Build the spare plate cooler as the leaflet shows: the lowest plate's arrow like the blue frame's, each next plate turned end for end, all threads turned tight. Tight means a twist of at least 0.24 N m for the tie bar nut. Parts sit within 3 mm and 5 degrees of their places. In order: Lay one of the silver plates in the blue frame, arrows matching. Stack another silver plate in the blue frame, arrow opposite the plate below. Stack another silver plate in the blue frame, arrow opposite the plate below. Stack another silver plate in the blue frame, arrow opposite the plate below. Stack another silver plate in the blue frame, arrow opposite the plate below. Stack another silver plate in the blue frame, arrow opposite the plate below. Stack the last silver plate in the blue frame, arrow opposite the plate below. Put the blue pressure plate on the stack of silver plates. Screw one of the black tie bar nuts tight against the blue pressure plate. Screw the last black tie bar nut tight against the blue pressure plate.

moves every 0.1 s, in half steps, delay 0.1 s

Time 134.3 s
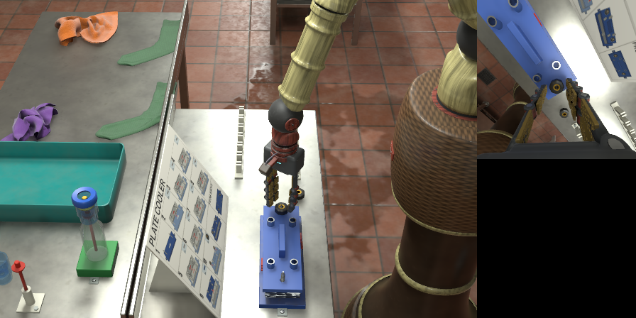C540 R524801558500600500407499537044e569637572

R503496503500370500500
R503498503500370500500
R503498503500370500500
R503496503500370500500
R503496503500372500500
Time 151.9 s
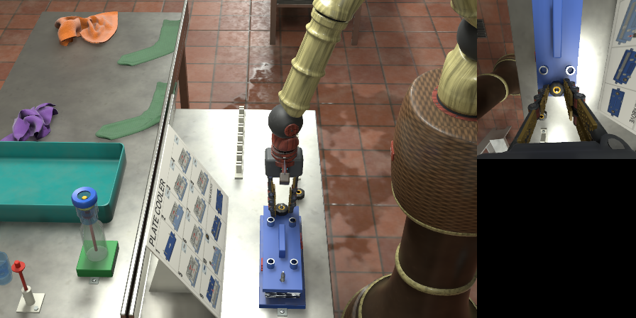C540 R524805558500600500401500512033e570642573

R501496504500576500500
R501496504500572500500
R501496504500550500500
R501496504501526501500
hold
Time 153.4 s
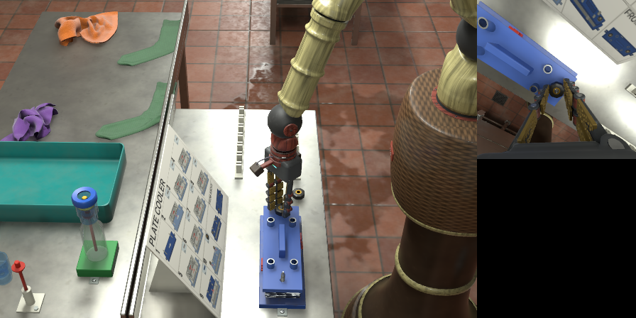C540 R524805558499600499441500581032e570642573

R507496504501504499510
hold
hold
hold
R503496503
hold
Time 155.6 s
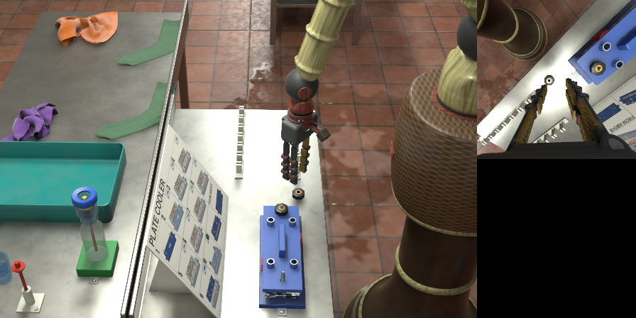C540 R536799585500600500445500416042e576633590

R514546525500404500500
R510554518500426500500
R506556511501450501500
R504540507501476501500
hold
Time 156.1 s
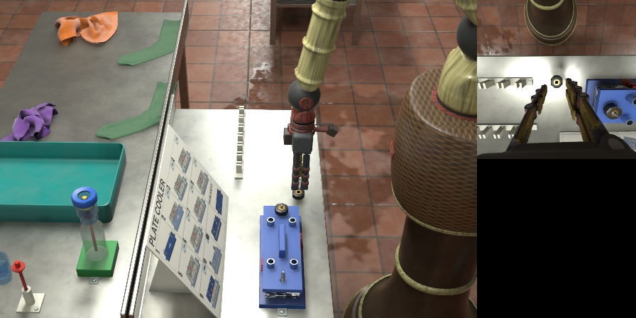C540 R538812590500600500506500400042e569643592

R501498501
R504496501500500500500
hold
hold
hold
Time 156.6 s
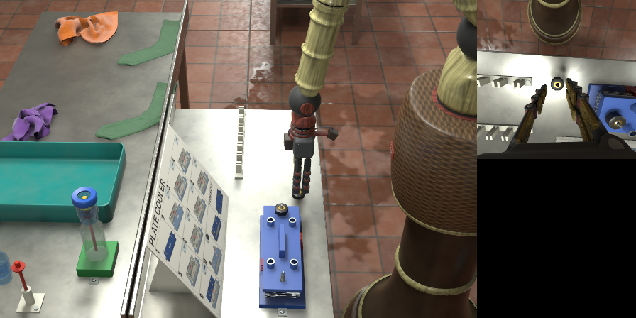C540 R538813590500600500507500400042e568643592

hold
R503512500
R504526499
R504536499500502500500
R500534500499502501480
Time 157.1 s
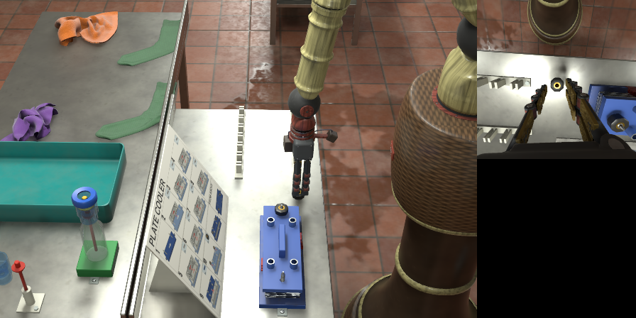C540 R538817590500600500507500400042e566647592

R501522501
R503508503
hold
hold
hold
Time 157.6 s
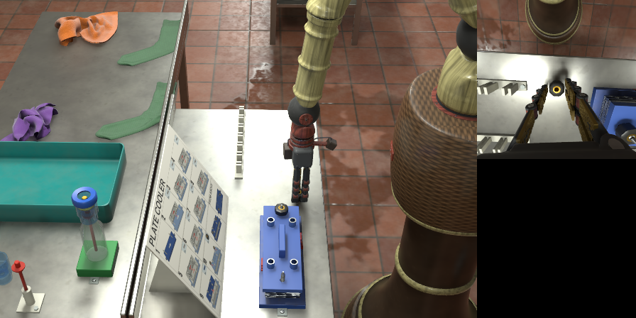C540 R538821590499600500506500400034e564650592

R501498501
hold
hold
hold
R500470497
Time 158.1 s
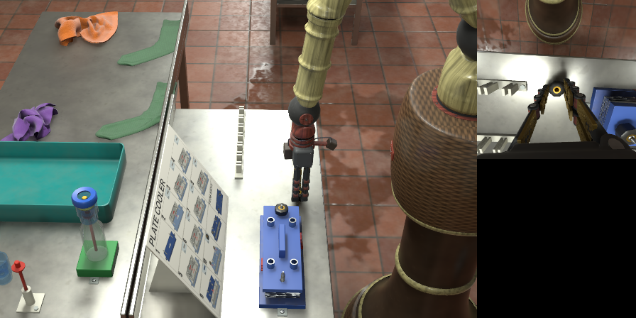C540 R538821590499600500506500400033e564650592

R500442489500496500500
R494410466500480500500
R494404443501458499500
R489418428500434500500
R488442427500416500500
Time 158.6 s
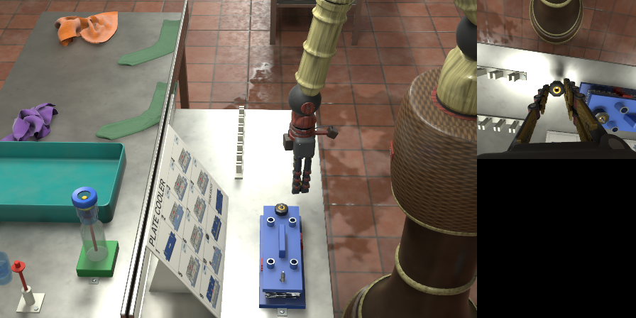C540 R537804582499600501525501403033e574635586

R488464429499408499500
R485472432499406499500
R491482432499406499500
R491482432500406500500
R491484432500406500500
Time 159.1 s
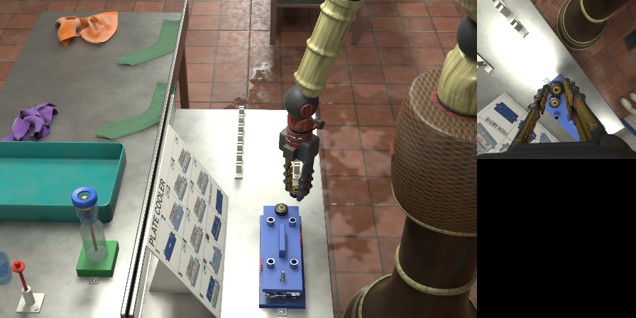C540 R533797564500600500587500450033e578633576

R491484432500406500500
R489484434497406500500
R489484434497406500500
R489486434497406500500
R491486432500406500500
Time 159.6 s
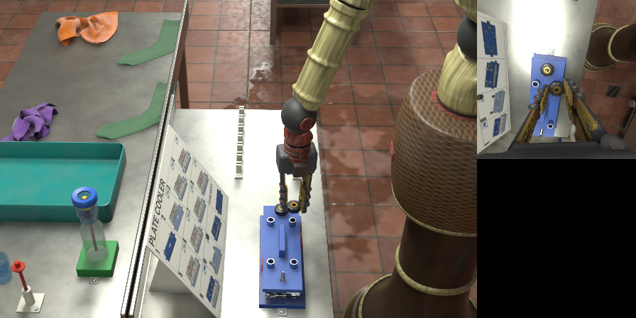C540 R530794546500600500596500529033e579633567

R489484431500406500500
R489484431500406500500
R488484432499406501500
R489486434499406501500
R489486431499406499500
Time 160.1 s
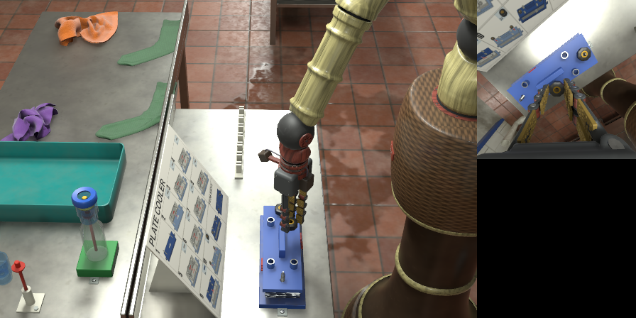C540 R527791528499600501544500590033e580635558

R489490428499406499500
R486494417499408499500
R485502407499416501500
R488518421499444501500
R494532446499472501500
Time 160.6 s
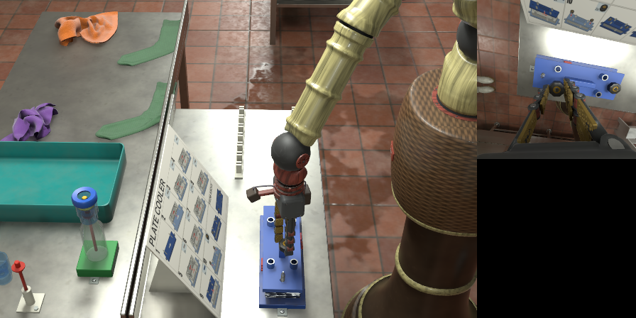C540 R523790507499600501470499595033e579642547

R500528477497490500500
Re480512480
R501496504
hold
hold
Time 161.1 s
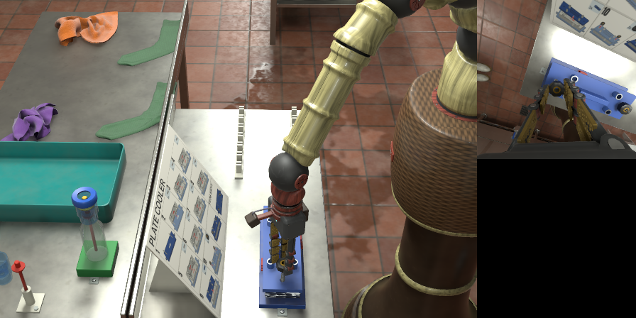C540 R522795503500600500462500593033e577645544

hold
hold
R501508499
R501518499
R503528500500502500500
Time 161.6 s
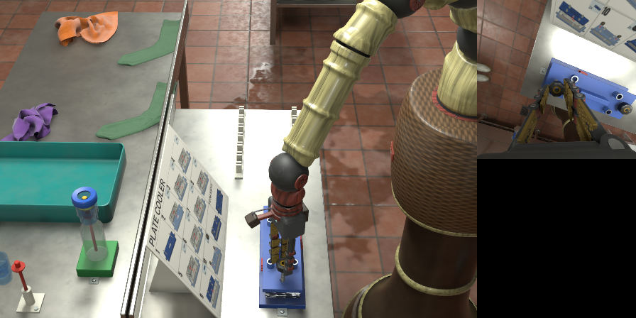C540 R522797502500600500463500593033e576647543

R501526501
R501526501
R503522503499508501500
R503512503499548501500
R501502501499594501500
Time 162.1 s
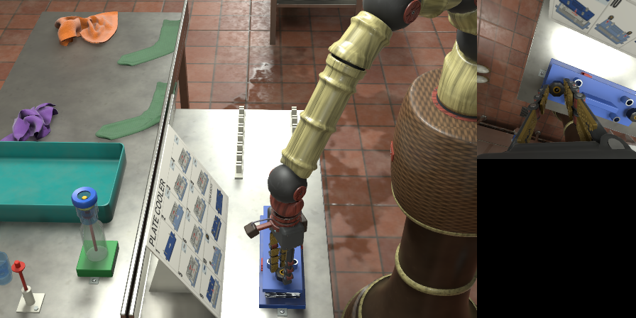C540 R522804502500600500467500595033e574651542

R501502501500622500500
R501502501500628500500
R501502501499628501500
R501502501499628501500
R501502501499630501500
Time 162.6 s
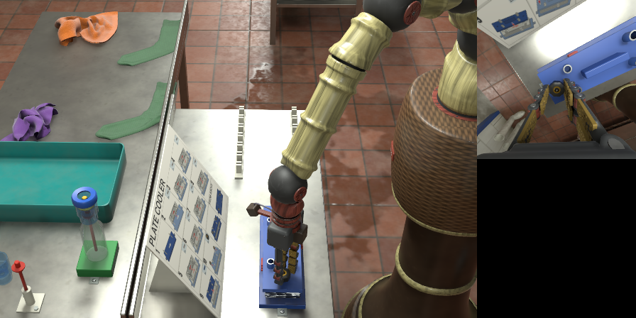C540 R522804502499600500564500577033e574651542

R500502503499630501500
R501502504499630501500
R503502503499628501500
R503502503499628501500
R503502503499628501500
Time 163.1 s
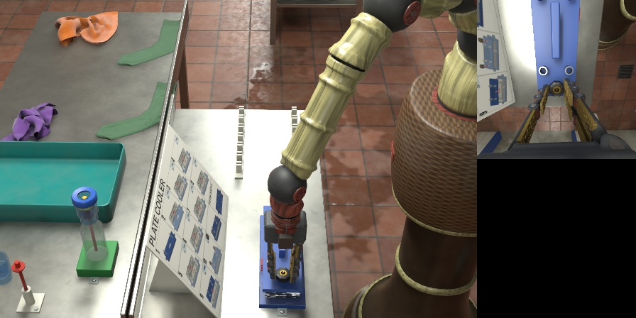C540 R522804502500600500597500477033e574652542

R503502503499630501500
R503502503499630501500
R503502503499630501500
R503502503499628501500
R503502503500628500500
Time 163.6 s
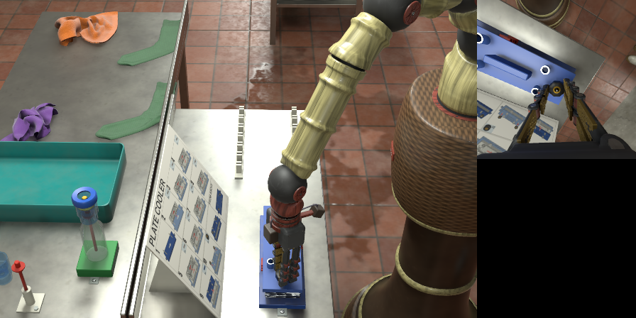C540 R522804502500600500524500403033e574651542

R503502503500630500500
R504502501499630501500
R504502501499628501500
R504502501500628500500
R503502500500630500500
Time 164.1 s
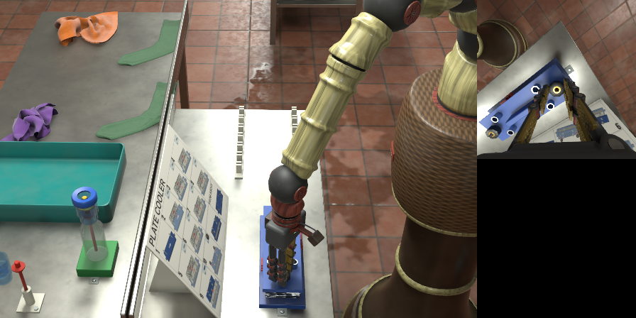C540 R522804502500600500424500435033e574652542

R503502500499630501500
R503502500499628501511
R501502501500628500500
R501502501500622500500
R501502501500582500500
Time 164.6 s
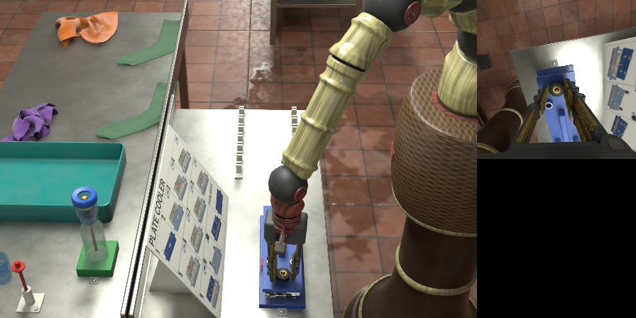C540 R522804502500600500407500538036e574652542

R504496501499534501500
Re489502492
hold
hold
hold
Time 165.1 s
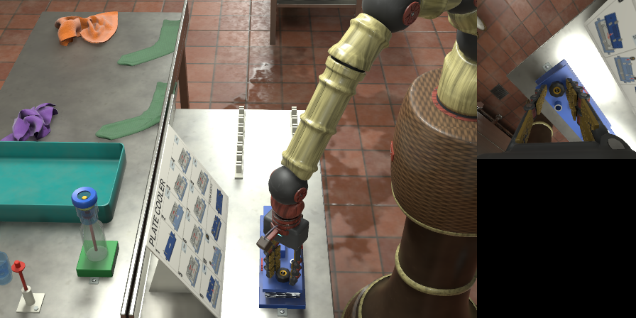C540 R523804502499600500420500560044e574651542

hold
R501480501500480500500
R501466504500456500500
R500468503500420500500
R504486504500392500500
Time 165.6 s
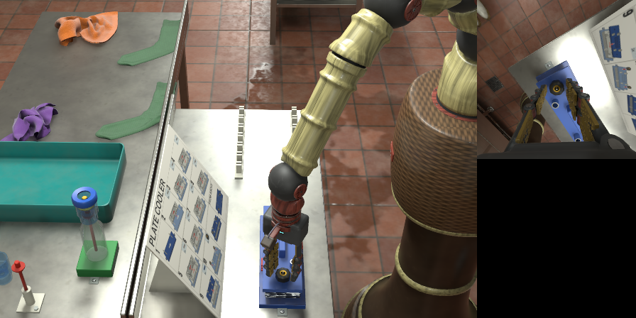C540 R522800502499600500406500535044e575648543

R503496503500374500500
R501498501500370500500
R501496501500370500500
R503496503500372500500
R503496503500372500500
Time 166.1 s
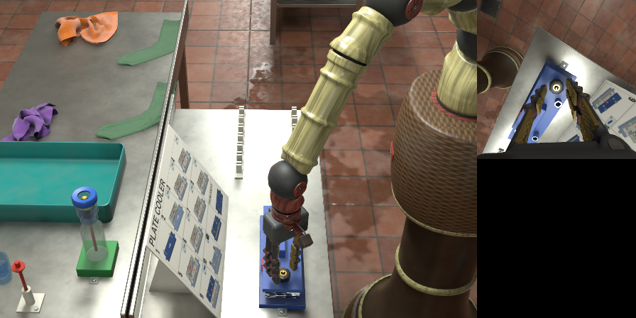C540 R522800502500600500427500432044e575648543

R503496503500370500500
R503496503500370500500
R501496501500370500500
R501496501500370500500
R501496501500370500500
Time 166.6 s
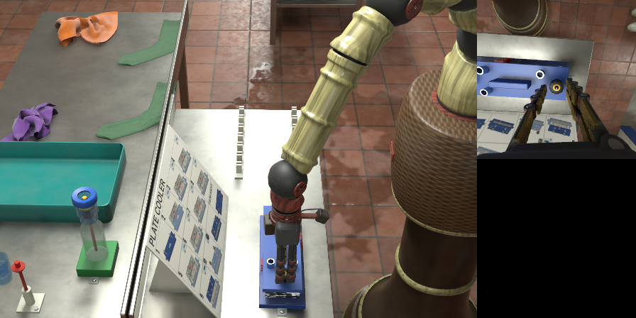C540 R522800502500600500529500404044e575649543

R501496501499370501500
R501496501499370501500
R501496501500370500500
R501496501501372501500
R501496501500372500500
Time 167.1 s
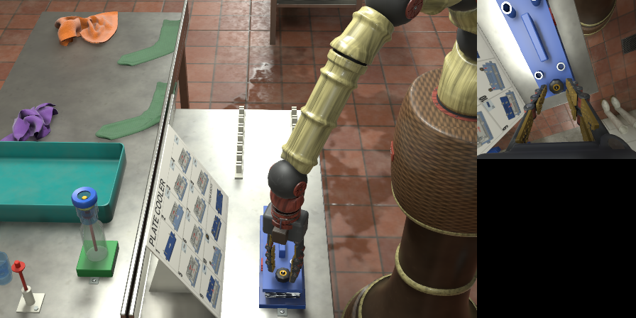C540 R522800502500600500599500485044e575649543

R504496501500370500500
R501496501500370500500
R503496503499370501500
R503496503500370500500
R504496501500370500500
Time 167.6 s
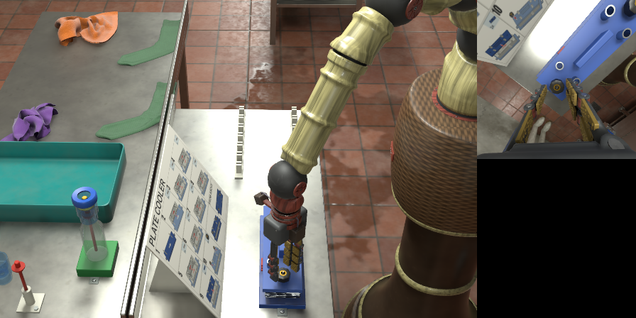C540 R522800502500600500557500582044e575649543

R503496500500370500500
R504500501500376500478
R503510503500402500500
R503520503499432501500
R503518503499466501500
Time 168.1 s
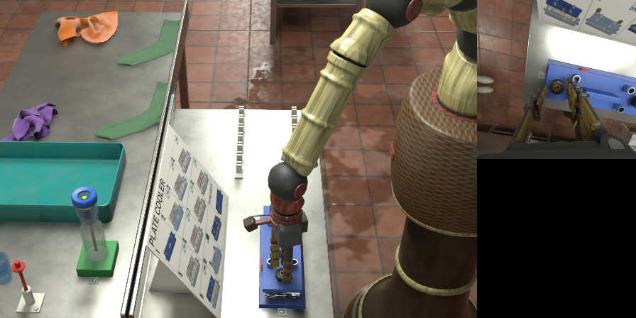C540 R522803502500600500469500595044e575651542

hold
R501496501500498500500
hold
hold
hold
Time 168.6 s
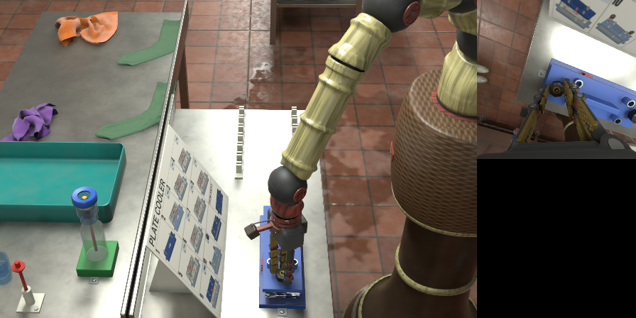C540 R522804502500600500463500593033e574651542

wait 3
R501492501
hold
hold
R501492501500548500500
R501492501500598500500
R501492501500626500500
R501492501500628500500
